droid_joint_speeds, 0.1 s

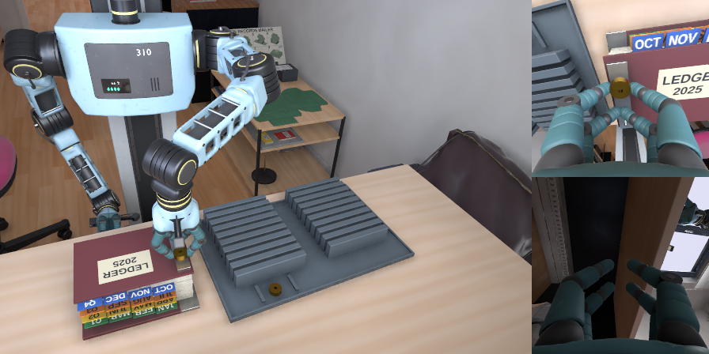R joints -34 8 -30 70 20 67 -30, 267 -111 622, 98 15 13, -15 12 98, 16, tips 19 -16 131, 19 17 131, -19 16 131, -19 -16 131. L joints 97 13 -106 60 -71 87 -45, 544 73 857, -14 0 -99, -1 -100 0, 19, tips 19 17 131, 19 -18 131, -19 -6 127, -19 6 127. Torso joints 601. Base. Camera 1111 73 1438, -77 23 -59, 25 97 6

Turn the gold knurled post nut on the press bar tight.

[0.00, 0.00, 0.00, 0.00, 0.00, 0.00, 0.00, 0.85, 0.000, 0.000, 0.000, 0.000, 0.000, 0.000, 0.000, 0.000, 0.000, 0.000, 0.000, 0.000, -0.01, -0.04, 0.02, 0.01, -0.27, 0.08, -1.90, 0.96, 0.000, 0.000, 0.000, 0.000, 0.000, 0.000, 0.000, 0.000, 0.000, 0.000, 0.000, 0.000, 0.000, 0.000, 0.000, 0.00]
